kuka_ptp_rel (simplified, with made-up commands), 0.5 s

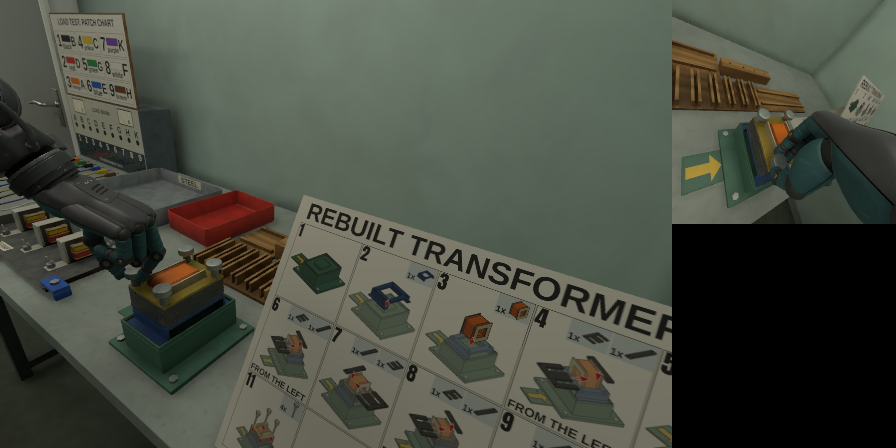R joints 1 87 44 -30 -63 55, 657 -85 133, 0 0 -100, 67 -75 0, 13, tips 15 33 121, 24 62 123, 6 61 122, -8 30 76, -18 32 67. Torso joints 709. Base. Camera 463 -506 402, 79 45 -42, 53 -84 8

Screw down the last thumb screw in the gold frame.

PTP_REL {A1 -3.47, A2 0.15, A3 51.6, A4 -7.04, A5 -19.39, A6 29.70}
GRIP(0.0)
SET_thumb({thumb_x 0.6, thumb_y -1.4, thumb_z 0.9})
SET_index({index_x -0.2, index_y 1.2, index_z 0.4})
SET_ring({ring_x 0.3, ring_y -1.6, ring_z -5.8})
SET_little({little_x 0.7, little_y -1.1, little_z -6.4})
